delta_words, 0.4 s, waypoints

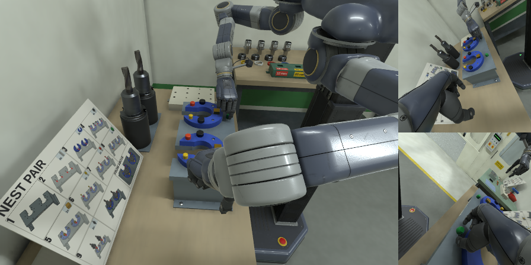R 134 504 731, 2 100 -5, 13 -5 -99, 20, tips 15 22 125, 15 70 125, 6 43 74, -10 40 66, -21 39 59. L 47 365 258, 0 100 0, 29 0 -96, 34, tips 15 -13 124, 15 -80 125, 6 -44 74, -10 -40 66, -21 -39 59. Base. Camera 656, 2 64 77, 100 -3 0

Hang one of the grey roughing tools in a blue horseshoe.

R left 1 up 4 close 1t500501500i500500500m500500499r500501499l500500499 L left 1 away 1 close 1t500500500i500500500m500500499r500500499l500500499 B500500500
